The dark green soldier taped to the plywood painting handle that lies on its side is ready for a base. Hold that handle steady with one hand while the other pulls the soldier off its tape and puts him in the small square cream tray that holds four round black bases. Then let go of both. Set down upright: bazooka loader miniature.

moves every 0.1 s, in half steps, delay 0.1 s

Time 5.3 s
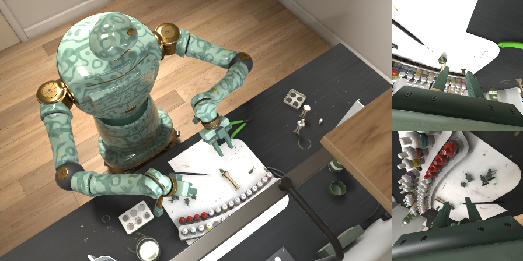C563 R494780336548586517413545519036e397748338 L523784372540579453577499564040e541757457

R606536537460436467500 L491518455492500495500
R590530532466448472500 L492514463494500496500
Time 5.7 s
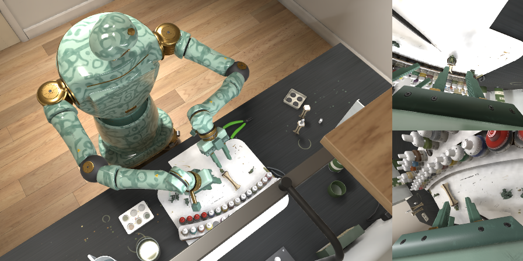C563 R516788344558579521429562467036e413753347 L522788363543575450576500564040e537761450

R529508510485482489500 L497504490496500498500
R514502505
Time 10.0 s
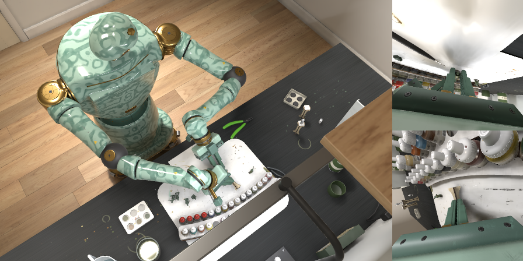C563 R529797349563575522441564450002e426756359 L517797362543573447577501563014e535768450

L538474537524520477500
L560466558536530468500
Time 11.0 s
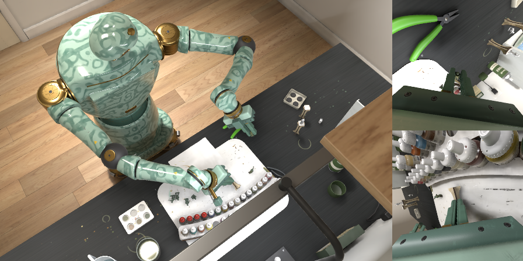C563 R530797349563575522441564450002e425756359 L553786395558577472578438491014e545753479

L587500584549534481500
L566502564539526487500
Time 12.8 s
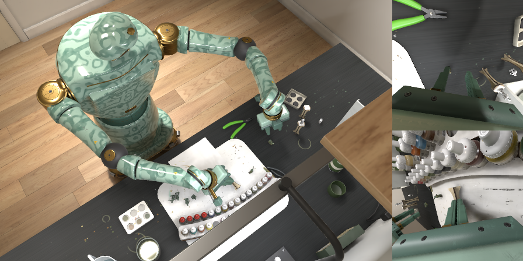C563 R529797349563575522441564450002e425756359 L573790397519598496591484537038e545748469

L500508474501454522500
L499508484501468514500
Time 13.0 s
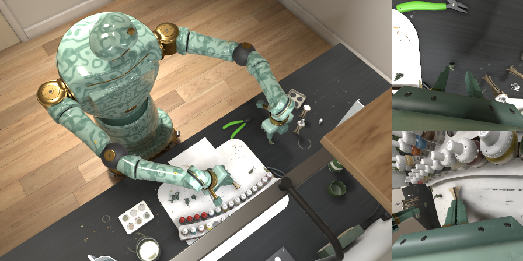C563 R529797349563575522441564450002e425756359 L573791393507600499582495556038e543747461

L499504490501480510500
L500500496502490504500
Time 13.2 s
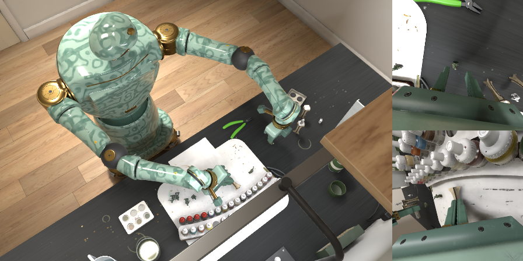C563 R529797349563575522441564450002e425756359 L573792391501600500575499567038e542746456

hold
hold
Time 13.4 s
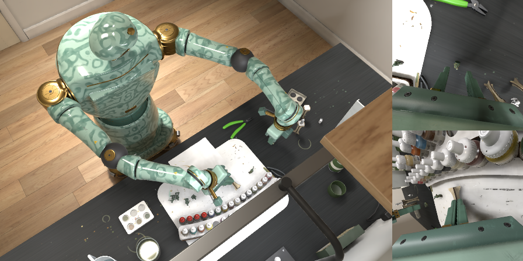C563 R529797349563575522441564450002e425756359 L573792390499600501571500570038e541746454

L500512498500498498497
L498524494
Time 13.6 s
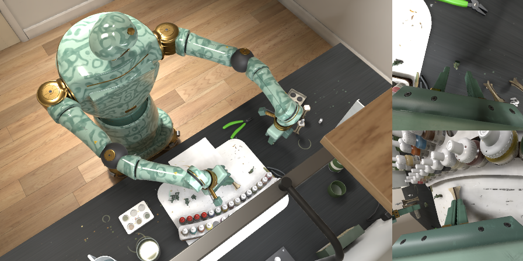C563 R529797349563575522441564450002e425756359 L574792390499600501571500570038e541746454

L498528494500498498500
L500526496498498496497
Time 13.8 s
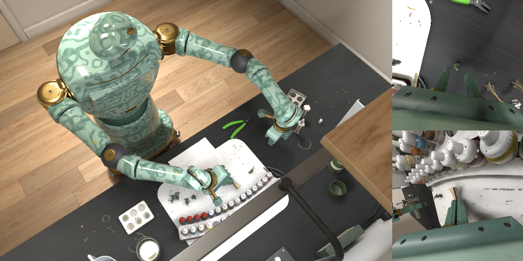C563 R529797349563575522441564450002e425756359 L574795390500600501571499571035e541747453

L500526498
L498520500500500500497
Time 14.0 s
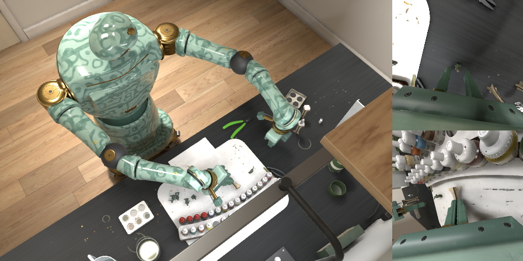C563 R529797349563575522441564450002e425756359 L574798389501600501570499571032e541749453

L498512500500500500500
L498506502500500500497
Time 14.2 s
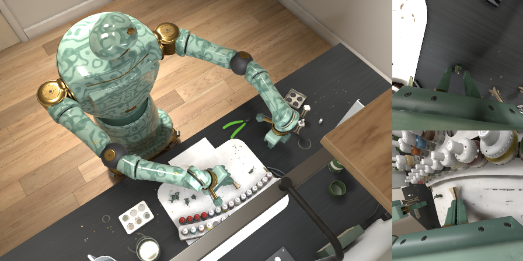C563 R529797349563575522441564450002e425756359 L574800389501600501570499571029e541750453

L500502502
hold
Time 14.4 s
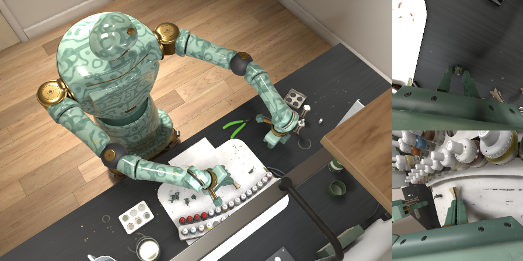C563 R529797349563575522441564450002e425756359 L573801389501600501570499571026e541751454

hold
L498498500500500500497
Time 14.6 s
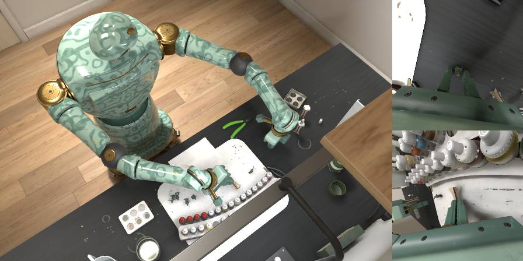C563 R529797349563575522441564450002e425756359 L574802389501600501570499571026e540751453

hold
L500498502498500500497
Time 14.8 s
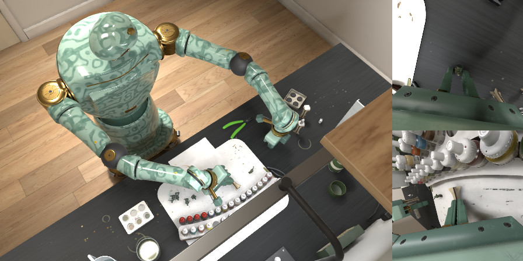C563 R529797349563575522441564450002e425756359 L574802389501600501570499571023e540751453

L500498502
L498498502500500498497
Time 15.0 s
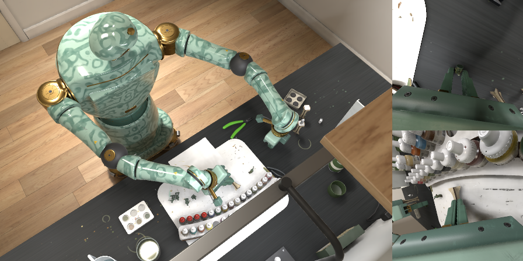C563 R529797349563575522441564450002e425756359 L574802389501600501570499571020e541751454

L498498500
L500498500500500500497
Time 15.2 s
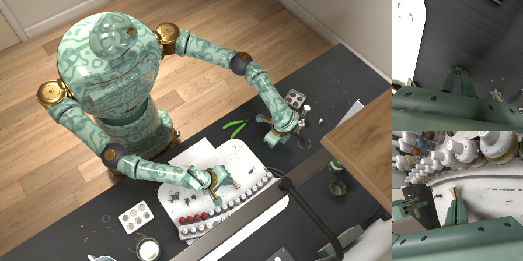C563 R529797349563575522441564450002e425756359 L573802389501600501570499571017e541751454

hold
L498498502500500500497
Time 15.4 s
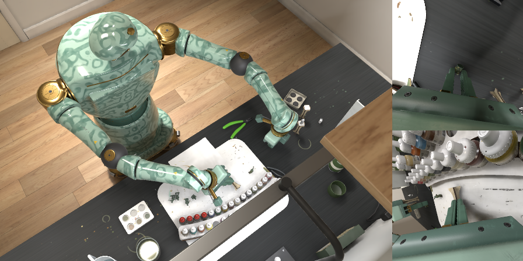C563 R529797349563575522441564450002e425756359 L574802389501600501570499571015e541751454

hold
hold
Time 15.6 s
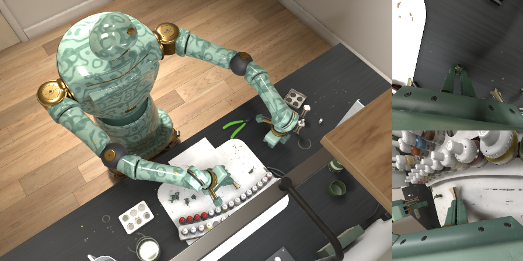C563 R529797349563575522441564450002e425756359 L573802389501600501570499571015e541751454

L500494500
L500492500
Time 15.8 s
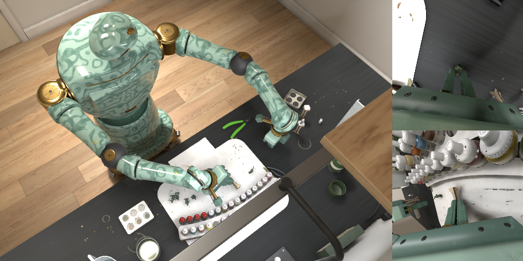C563 R529797349563575522441564450002e425756359 L573802389501600501570499571015e541751454

L500488500
L500488502
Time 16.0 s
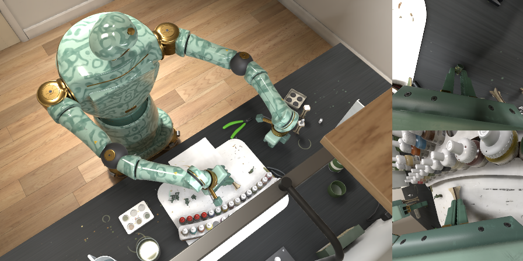C563 R529797349563575522441564450002e425756359 L574801389501600501570499571015e541751454

L498492502
hold
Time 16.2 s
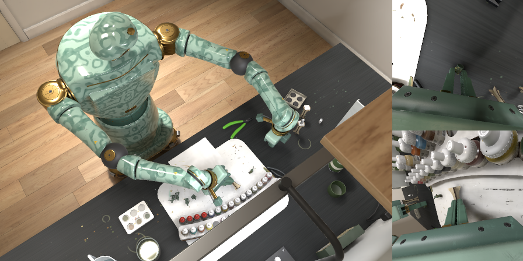C563 R529797349563575522441564450002e425756359 L574800389501600501570499571015e541750454

hold
hold
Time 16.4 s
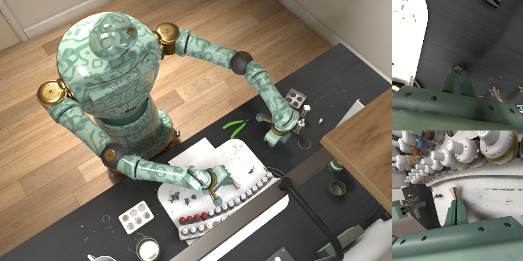C563 R529797349563575522441564450002e425756359 L574800389501600501570499571015e541750454

L498494506500520500500
L495490512500544500500
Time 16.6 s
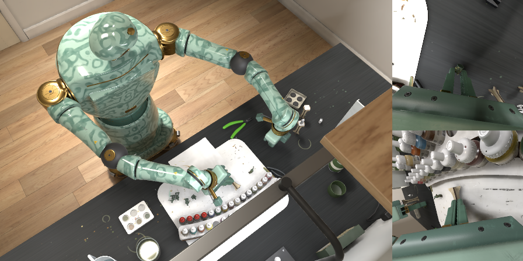C563 R529797349563575522441564450002e425756359 L573800389501600501571498570015e541750454

L493490520500564502500
L490492525500578502500
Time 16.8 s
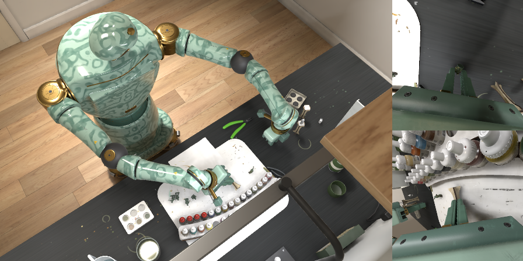C563 R529797349563575522441564450002e425756359 L573799391501600501584498554015e541750455

L490494527500584500500
L490498531500586500500
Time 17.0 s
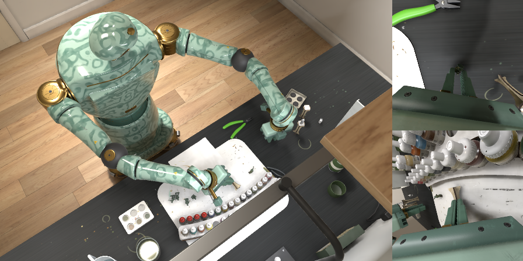C563 R529797349563575522441564450002e425756359 L572798393501600500597499526015e542751458

L490502531500584502500
L490504527500580502500
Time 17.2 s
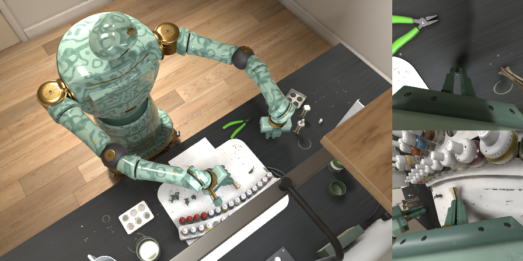C563 R529797349563575522441564450002e425756359 L571798397501600500600499495015e543753463

L491506519500570500500
L493508514500554500500
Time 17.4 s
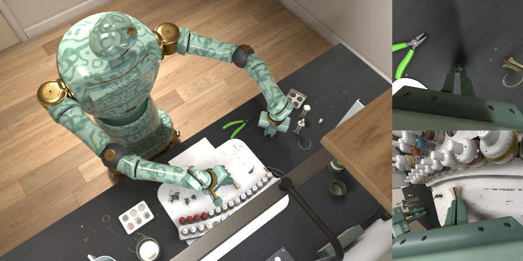C563 R529797349563575522441564450002e425756359 L570799399501600500594499466015e544754466

L497510510502536500500
L498508506500520500500
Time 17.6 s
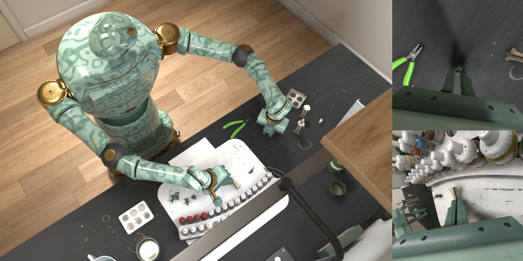C563 R529797349563575522441564450002e425756359 L569800400501600500586499449015e544756468

L498506504500508500500
L500502502500502500515
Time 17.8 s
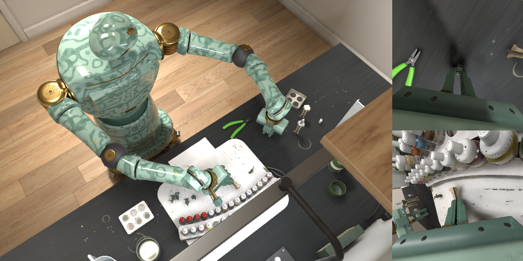C563 R529797349563575522441564450002e425756359 L569801401501600500583499444015e544757468

hold
hold
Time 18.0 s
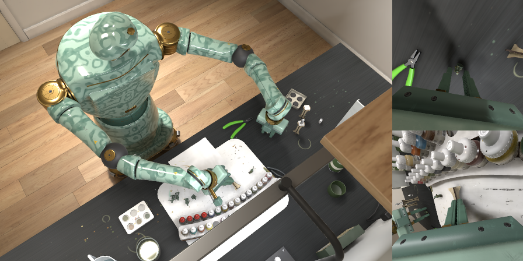C563 R529797349563575522441564450002e425756359 L569801401501600500583499444030e544757469

hold
L498496502500500498506
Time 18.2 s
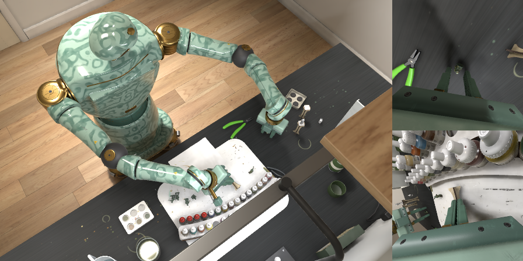C563 R529797349563575522441564450002e425756359 L569801401501600500583499444030e544757468

L500488502507502492500
L502480504515504487500
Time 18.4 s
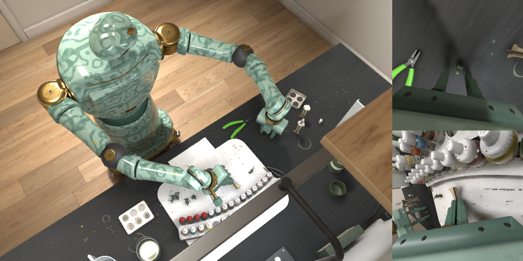C563 R529797349563575522441564450002e425756359 L569801401502600501583499444036e544757469

L502476504528506476500
L502476506536510466500
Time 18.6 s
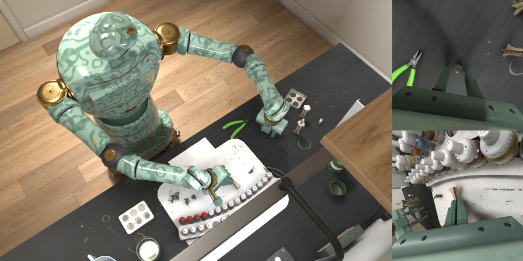C563 R529797349563575522441564450002e425756359 L570799402508599508582498442036e544755467

L502476504540510465500
L500478504542510465500e488460445
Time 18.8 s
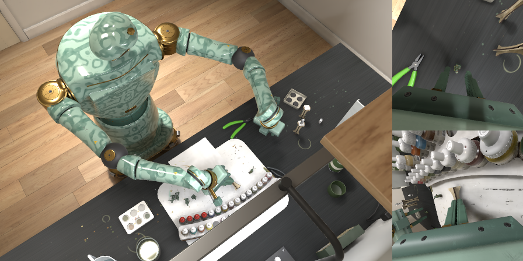C563 R529797349563575522441564450002e426756359 L570796402522595522579496438036e543753462

L500482504544510465500e484448443
L500484504544510465500e478448440
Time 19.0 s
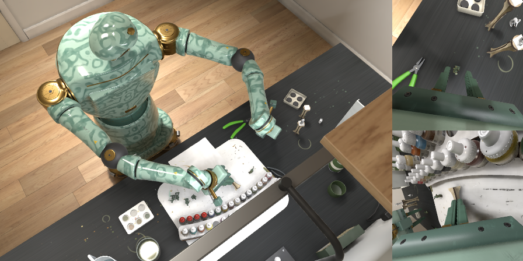C563 R529797349563575522441564450002e426756359 L570794402535587536576496435036e542749457

L502488504536506472500e477460448
L502492504530504478500e479472457
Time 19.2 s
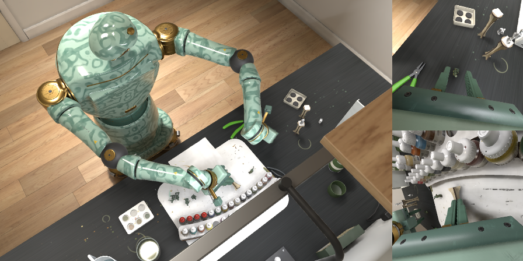C563 R529797349563575522441564450002e426756359 L570793403547575547573497432036e540743450

L500494504521504485500e484484469
L500494502513502491500
